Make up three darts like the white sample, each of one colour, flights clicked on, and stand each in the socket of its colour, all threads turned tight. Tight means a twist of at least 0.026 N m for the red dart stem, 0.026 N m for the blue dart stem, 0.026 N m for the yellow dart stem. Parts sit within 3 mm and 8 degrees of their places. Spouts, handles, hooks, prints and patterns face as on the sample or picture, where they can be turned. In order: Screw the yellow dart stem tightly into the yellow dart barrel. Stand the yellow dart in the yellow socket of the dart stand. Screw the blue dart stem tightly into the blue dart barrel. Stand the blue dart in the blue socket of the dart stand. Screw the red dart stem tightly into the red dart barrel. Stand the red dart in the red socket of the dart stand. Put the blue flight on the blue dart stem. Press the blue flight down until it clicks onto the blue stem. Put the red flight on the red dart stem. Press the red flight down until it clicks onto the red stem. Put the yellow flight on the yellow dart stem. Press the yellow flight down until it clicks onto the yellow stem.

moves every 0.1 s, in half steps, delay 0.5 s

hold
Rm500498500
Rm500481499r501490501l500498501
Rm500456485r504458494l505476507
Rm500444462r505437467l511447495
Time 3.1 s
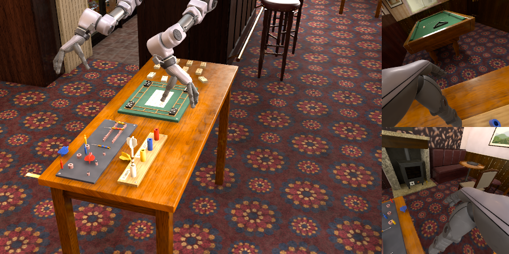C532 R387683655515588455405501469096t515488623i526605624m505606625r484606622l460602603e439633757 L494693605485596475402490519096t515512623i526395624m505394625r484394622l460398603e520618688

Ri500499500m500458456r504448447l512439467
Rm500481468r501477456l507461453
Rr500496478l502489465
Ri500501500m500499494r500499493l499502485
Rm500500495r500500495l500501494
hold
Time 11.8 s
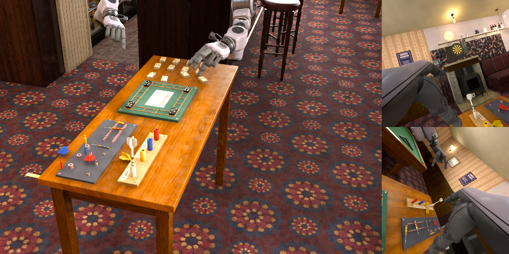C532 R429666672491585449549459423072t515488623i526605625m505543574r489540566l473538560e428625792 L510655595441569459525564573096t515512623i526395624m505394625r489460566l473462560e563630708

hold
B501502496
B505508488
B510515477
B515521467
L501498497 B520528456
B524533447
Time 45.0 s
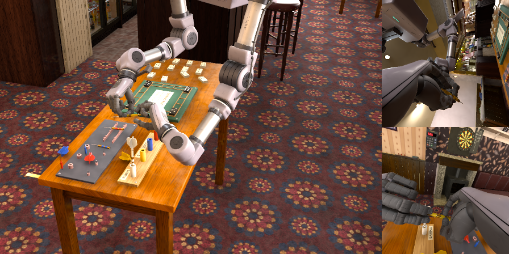C532 R449689568522588457434481427000t515537608i521554610m505545563r488543556l472540551e500654673 L461685564412522543483569430018t515469624i522437625m505437625r489460566l473462559e542651573

L501496504571476473500
L498496501546482482500
L498496501519490492500
hold
hold
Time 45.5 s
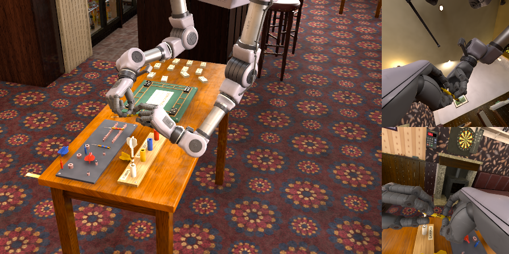C532 R449689568522588457434481427000t515537608i521554610m505545563r488543556l472540551e500654673 L460685565409520536523597506018t515469624i522437625m505437625r489460566l473462559e550655593

L500500500
Lt500497500i500503500m500503500
L500498500t500496500i500504500m500505500
L500498500499500498500t500496500i500505500
L498500501t500496500i500505500m500505500
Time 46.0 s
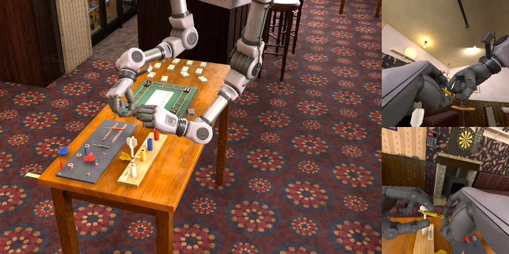C532 R449689568522588457434481427000t515537608i521554610m505545563r488543556l472540551e500654673 L460685566407520532533583544018t515469624i522437625m505437625r489460566l473462559e555654607

Lt500496500i500505500m500505500
L498500501t500496500i500505500m500505500
Lt500496500i500505500m500505500
Lt500496500i500505500m500501500
Lt500498499i500501499m500502499
Lt501493497i500502498m500504497r500500498l500500498
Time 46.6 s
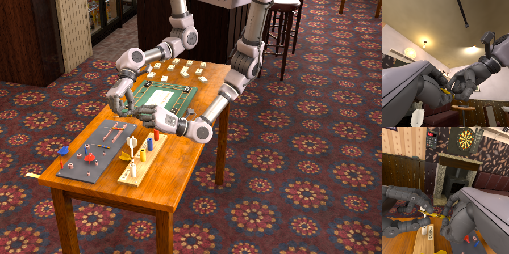C532 R449689568522588457434481427000t515537608i521554610m505545563r488543556l472540551e500654673 L460684566407521531534584543009t515465624i521442625m505442625r489460566l473462559e556654608

L500502500489504505500r500500497
L500502500467512515500t501492498i500503499m500505498l500500497
L501502497442520524500r500500497
L498502494420526531500t500493498i500504499m500505498r500500497l500500498
L498502494412530537500t500492497m500506497l500500498
